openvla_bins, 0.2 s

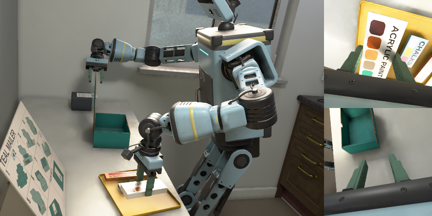R -344 -145 1673, 4 91 -42, -97 -7 -24, 45. L -58 251 1035, -14 94 31, -46 -34 82, 60. Base. Camera 636, 13 -94 -31

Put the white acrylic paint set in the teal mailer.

128 128 128 128 128 128 104 128 128 128 128 128 128 132 128 128 128
